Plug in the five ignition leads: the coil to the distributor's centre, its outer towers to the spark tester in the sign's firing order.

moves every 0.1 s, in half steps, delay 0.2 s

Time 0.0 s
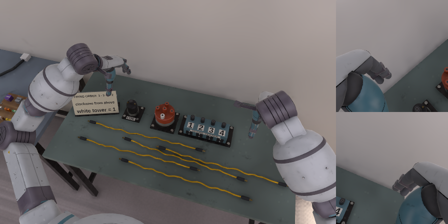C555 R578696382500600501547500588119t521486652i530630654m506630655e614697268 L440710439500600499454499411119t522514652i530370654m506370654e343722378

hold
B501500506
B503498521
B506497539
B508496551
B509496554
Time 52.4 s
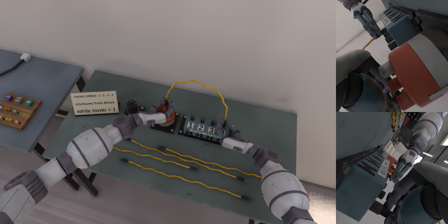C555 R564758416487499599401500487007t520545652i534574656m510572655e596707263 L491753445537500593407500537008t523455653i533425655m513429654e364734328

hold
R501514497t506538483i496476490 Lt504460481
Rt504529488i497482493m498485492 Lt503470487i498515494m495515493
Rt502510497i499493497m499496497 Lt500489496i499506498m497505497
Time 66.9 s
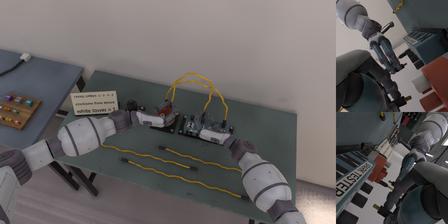C555 R539750422487500599401500487007t522545653i533574654m508570655e594708268 L497745433562500578422500562007t520457654i533430655m508430655e354716341

hold
hold
R502508499502500495500 L500510500491500493500
R504516499504500492500 L498522501485498486500
R504518499 L500524500
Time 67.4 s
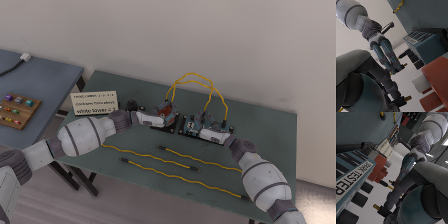C555 R539750422486500599401500486007t522545653i533574654m508570655e593708268 L497745433562500578422501562007t520457654i533430655m508430655e354716341

R503512501502500499500 L500514500497500497500
L500504500
R497504499
hold
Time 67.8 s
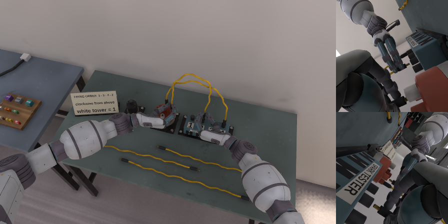C555 R540753422486499599401503487007t522545653i533574654m508570655e593710268 L497749432562502578422510562007t520457654i533430655m508430655e356720339

hold
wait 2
R500502500 L500502500
R500504500 L498504501
R500508500 L498506501
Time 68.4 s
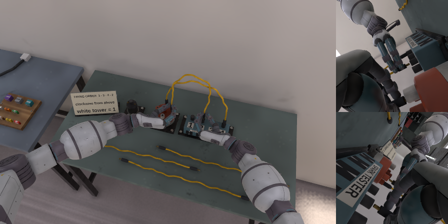C555 R539753422486499599401503487007t522545653i533574654m508570655e592710268 L496749432562502578422510562007t520457654i533430655m508430655e356720339

R500508500 L501506502
R502508499500494500500 L499508503500510500500
R503510501500492500500 L496510501500516500500
R501514502500500500500 L499512503500504500500
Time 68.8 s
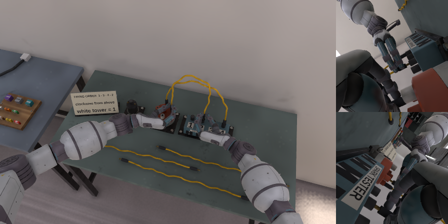C555 R539754422486499599401503486007t521545653i533574654m508570655e592711268 L496751433562502578422510562007t520457654i533430655m508430655e357721338

R498514501499512498500 L504514501500486500500
R498516501499518498500 L504516501500478500500
R501516504500516500500 L503516503500480500500
R504514505498502501500 L500516506499494503500
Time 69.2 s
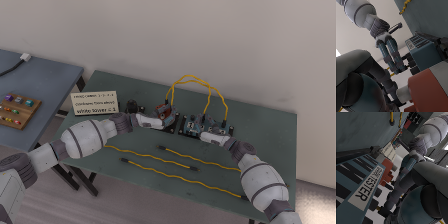C555 R539756422487498599401504487007t521545653i533574654m508570655e591712268 L496752433564501577423510563007t520457654i533429655m508430655e358721339

R508514506497488499500 L496512508499510503500
R508512506497488499500
L496512508498504501500
hold
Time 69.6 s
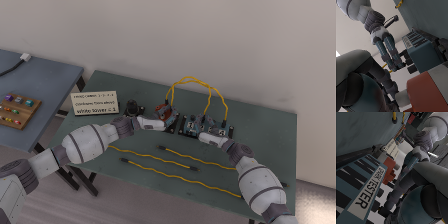C555 R540756422489498599401503489007t521545653i533574654m508570655e590713268 L496753432560501580421510560007t519457654i533429655m508430655e358723337

hold
hold
R501506502 L499506504501500502500
R500500500500500500500t503517494i499492497m500492495 L501500502t504481494i499509497m500507496
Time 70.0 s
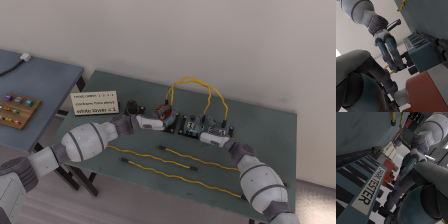C555 R540757422486498599401503486007t521545653i533574654m508570655e590713269 L496753433562501578422511562007t519457654i533429655m508430655e359723338

R501500504t501503498i500498499m501501498 L501498504503500503500t502495498i500500499m501499499
R500498506498500501500t501496500i500502500m501505499 L500498506506500506500t502503500i500495500m501494500
R500498511495500504500t500495500m501506499 L501496508508498512500t501504500m501494500
R500496513495500504500i500501500 L503496509509498514500t501504500i500496499m500495500
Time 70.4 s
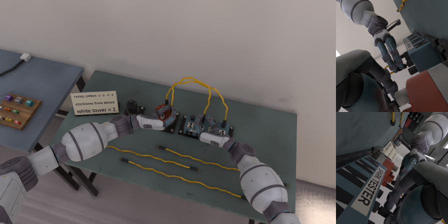C555 R539756422486498599401503486008t521544653i533574654m508571655e590713268 L496752433562500578422509562008t520457654i534428655m509429655e358723338

Rt500497500m500502500 L505496507507500508500m500498500
Lt500500499
Rt501500500 L499504498t500499500i500501500m500501500
Rt500501500
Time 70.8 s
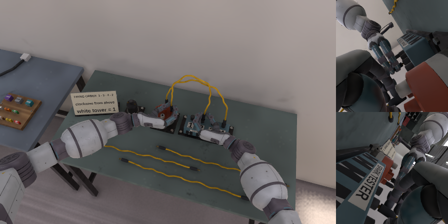C555 R539755424486500599401500486017t521540653i533576654m509576654e590711270 L497751434562500579421500562018t521461653i534423654m509423655e357719340

hold
Rt500501500
R499506498 L499504498
L499504498
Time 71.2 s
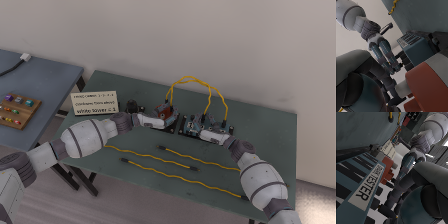C555 R539756424486500599401500486016t521540653i533576654m509576654e590712270 L497751434562500579421499562016t521460653i534424654m509424654e357719340

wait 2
Rt500502500i500499500m500499500 Lt500498500i500501500m500502500
Rt500505500i500496500m500496500 Lt500494500i500504500m500505500
Rt500502500 Lm500505500
Rt500499500i500501500m500496500 Lt500500499i500499500m500505500
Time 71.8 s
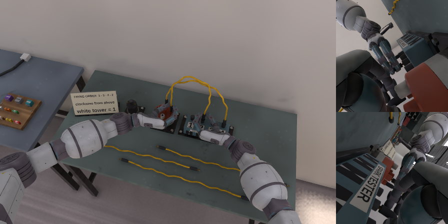C555 R539756424486500599401500486016t521540653i533576654m509576654e590712270 L497752434562500579421499562016t521460653i534424654m509424655e357719340

Ri500501500m500496501 Lm500505500
Rm500496501 Lt501490497i499505498m500503498
Rm500495500 Lt503474492i498512496m499508495
Rt501508498i500496499m500497498 Lt503472491i498513496m499509494
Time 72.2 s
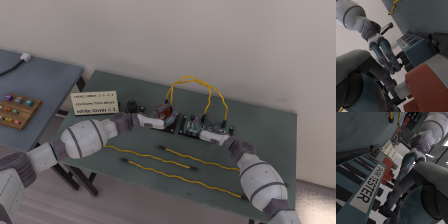C555 R539756424486500599401500486014t521540654i534576655m509571654e590712270 L497752434562500579421499562013t521460653i534424655m509430655e357719340

Rt502519495i499491497m499494496 Lt503471490i498514496m499512495
Rt502521494i498490497m499492496 Lt504470489i498515495m499513494
Rt502522493i498490497m499491495 L500504500500502500500
R503506501500492500500t503525491i498488496m499489494e499490515 L499508503500514500500t504467486i497517494m498515492
